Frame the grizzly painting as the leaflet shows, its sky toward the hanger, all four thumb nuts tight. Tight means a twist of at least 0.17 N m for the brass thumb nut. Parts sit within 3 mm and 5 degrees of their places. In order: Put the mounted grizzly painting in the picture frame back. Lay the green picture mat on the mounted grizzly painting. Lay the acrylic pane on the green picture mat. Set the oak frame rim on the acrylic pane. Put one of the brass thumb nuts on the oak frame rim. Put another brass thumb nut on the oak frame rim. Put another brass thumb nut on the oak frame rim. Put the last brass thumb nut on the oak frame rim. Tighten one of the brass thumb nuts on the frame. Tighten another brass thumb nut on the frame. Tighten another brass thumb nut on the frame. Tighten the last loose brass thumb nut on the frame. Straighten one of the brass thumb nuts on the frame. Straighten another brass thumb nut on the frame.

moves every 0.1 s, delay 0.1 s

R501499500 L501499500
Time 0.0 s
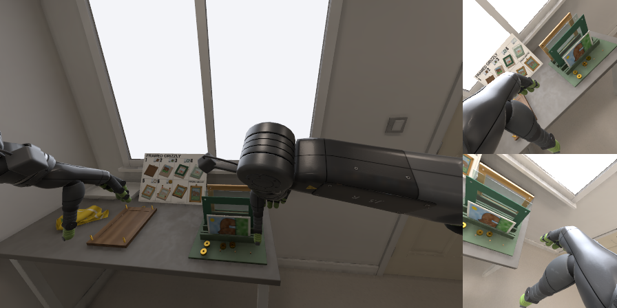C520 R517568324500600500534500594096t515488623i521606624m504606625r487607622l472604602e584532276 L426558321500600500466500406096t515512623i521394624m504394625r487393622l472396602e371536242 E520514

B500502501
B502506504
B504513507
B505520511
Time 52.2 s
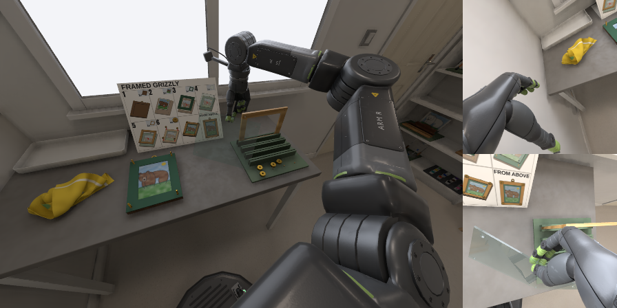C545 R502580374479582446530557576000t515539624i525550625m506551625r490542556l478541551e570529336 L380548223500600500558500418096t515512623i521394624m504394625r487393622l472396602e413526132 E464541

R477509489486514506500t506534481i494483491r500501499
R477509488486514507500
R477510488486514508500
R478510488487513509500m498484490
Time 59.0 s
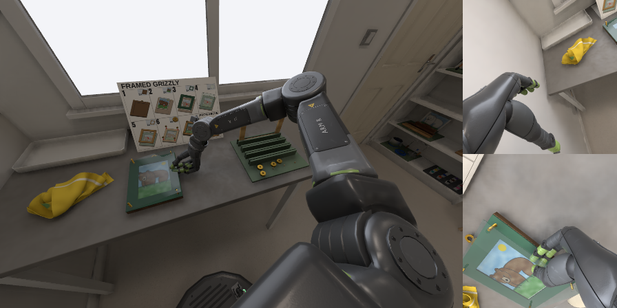C545 R452623350417546468541588522002t515538623i525555626m505554626r490543556l478541551e548541342 L380548223500600500558500418096t515512623i521394624m504394625r487393622l472396602e413526132 E464541

R504503501503500490500t500497500i500503500m500502500e490495499
R504502501503500491500t500499500i500502500m500502500e489495499
R504502501503500492500t500501501e491500500
R506503502503500493500t500501500e495501500
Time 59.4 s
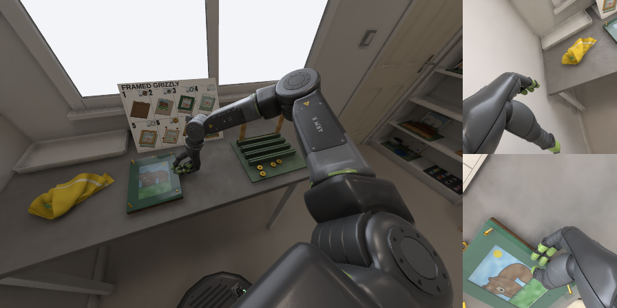C545 R454625350424558471552581525007t514536623i525558626m505557626r490543556l478541551e544540342 L380548223500600500558500418096t515512623i521394624m504394625r487393622l472396602e413527132 E464540

R506502503503500494500t500501500e498501500
R507501503502500495500m500499500e499501500
R508501503501500496500i500501500m500501500r500499501l500499501e502500500
R508499503501500497500t500499501m501501500r500497503l500499504e502499500
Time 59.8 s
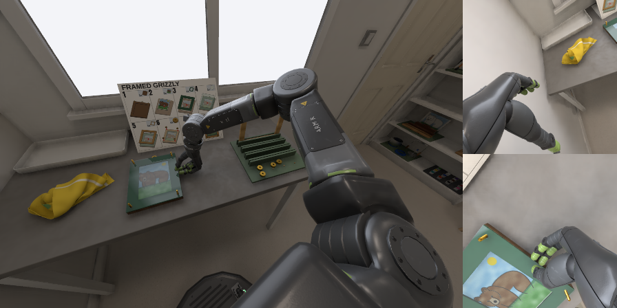C545 R456626351429565473559576528006t514537623i525558626m505557626r490543556l478541551e544540342 L380548223500600500558500418096t515512623i521394624m504394625r487393622l472396602e413526132 E464541

R506500502i499500500r500498506l500499503
R503499501r500499504l501499506
Rr500500503l501499504
Rr500500502l501499504
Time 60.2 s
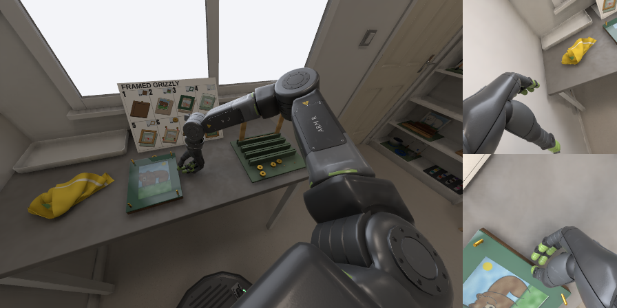C545 R458626352431567473560574529008t514536624i524559626m506558626r490540561l478540557e544540342 L380548223500600500558500418096t515512623i521394624m504394625r487393622l472396602e413526132 E464541

Rr500500502
R506494502501498500500t501496501i500504500m500504500r500500502e508500500
R516484505504495498500r500500502e519500500
R528475510507491497500t500495500i500505500m500505500r500500502e529493498
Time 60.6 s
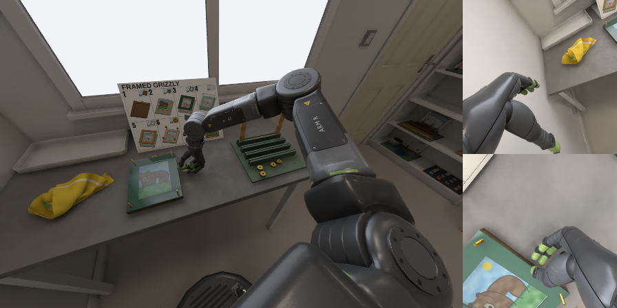C545 R461624353432568473560573532013t515533625i524561625m506561626r490540564l479539559e548540342 L380549223500600500558500419096t515512623i521394624m504394625r487393622l472396602e413526132 E464540

R536470513510488496500t500493500i500506500m500506500e533484496
R539468515511486495500e534484493
R539471515512485494500t500496500e535493493
R537474515512484494500e536497492
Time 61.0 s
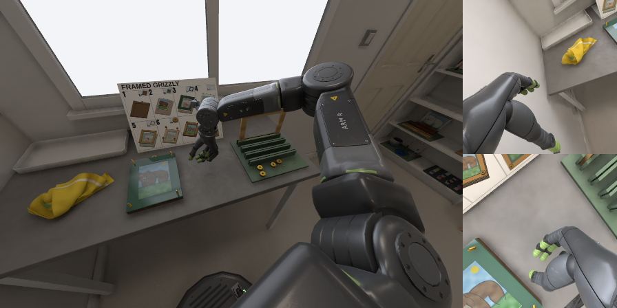C545 R476612358442577472557563553025t515527625i524567625m506567626r490540566l479539559e562535340 L380548223500600500558500418096t515512623i521394624m504394625r487393622l472396602e413527132 E464540

R536477515512484494500
R533478515512485495500
R532479514512485494500
R532480513511484494500
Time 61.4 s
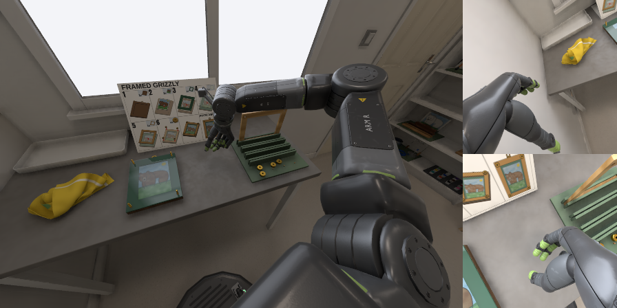C545 R491603364455585474547547574026t515526625i524567626m506567626r490540566l479539559e575534335 L380548223500600500558500418096t515512623i521394624m504394625r487393622l472396602e413526132 E464541

R531480514511484494500
R531482515512485495500e530509488
R531482515512485495500
R530483515512485494500
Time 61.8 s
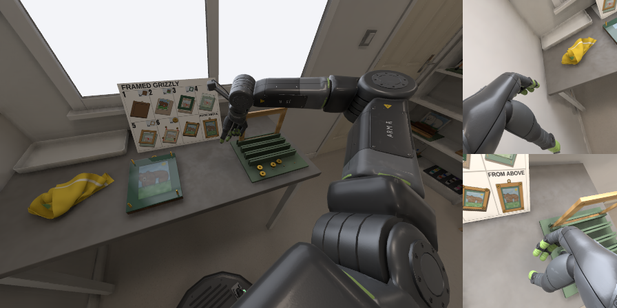C545 R504596370467592480532531589026t515526625i524567626m506567626r490540566l479539559e586536330 L380548223500600500558500418096t515512623i521394624m504394625r487393622l472396602e413526132 E464541

R530482516512485494500
R530483516512485494500
R531484518512484494500
R531484519512484494500
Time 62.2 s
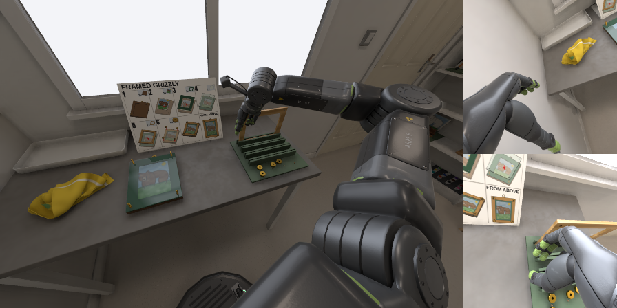C545 R517589377478597490513513598026t515526625i524567626m506567626r490540566l479539559e597541324 L380548223500600500558500418096t515512623i521394624m504394625r487393622l472396602e413526132 E464541

R531485520512485495500
R532485522512485495500
R533486524512485495500
R534486529512484494500
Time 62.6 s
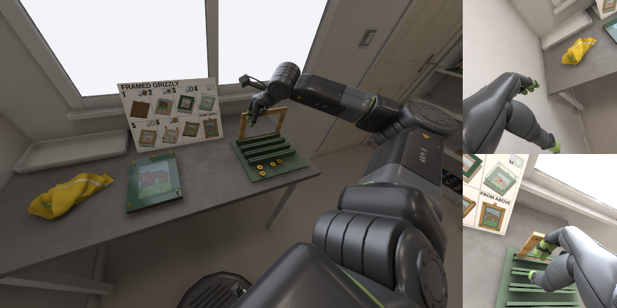C545 R530583386486599503492496600026t515526625i524567626m506567626r490540566l479539559e605548318 L380548223500600500558500418096t515512623i521394624m504394625r487393622l472396602e413526132 E464541

R534489533512484494500
R532492537512485495500
R528497540511487495500
R520501537508491496500
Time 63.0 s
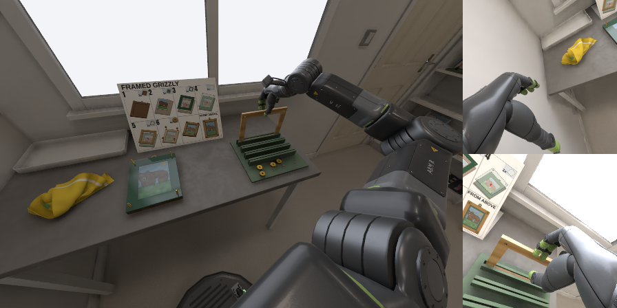C545 R544580400491598516471482594026t515526625i524567626m506567626r490540566l479539559e608552314 L380548223500600500558500418096t515512623i521394624m504394625r487393622l472396602e412526132 E464541

R511503529504495498500
R504503518502498499500
R500501509
hold
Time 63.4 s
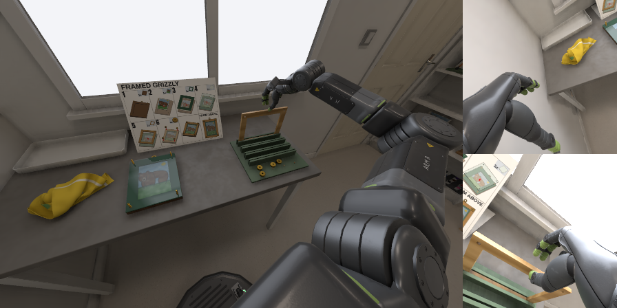C545 R547581409493598519466479592026t515526625i524567626m506567626r490540566l479539559e606550316 L380548223500600500558500418096t515512623i521394624m504394625r487393622l472396602e413526132 E464541

hold
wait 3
R498500500
hold
hold
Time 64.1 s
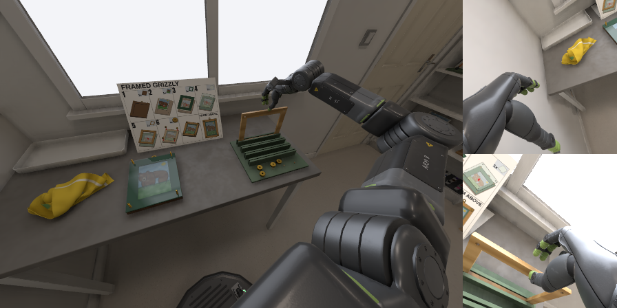C545 R547581409493598520466479592026t515526625i524567626m506567626r490540566l479539559e606550316 L380548223500600500558500418096t515512623i521394624m504394625r487393622l472396602e413526132 E464541

hold
R498508501
R498517501
R499520501
R500516500
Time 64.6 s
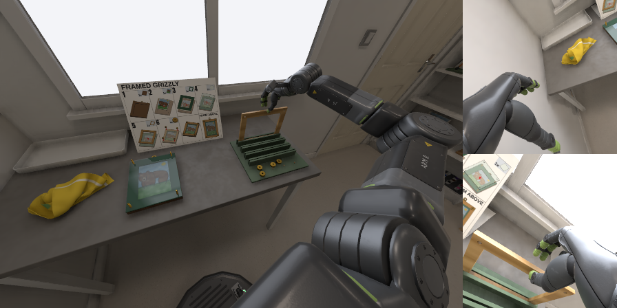C545 R546586409493598520466479592026t515526625i524567626m506567626r490540566l479539559e606551316 L380548223500600500558500418096t515512623i521394624m504394625r487393622l472396602e413526132 E464541

R499510500
hold
hold
hold
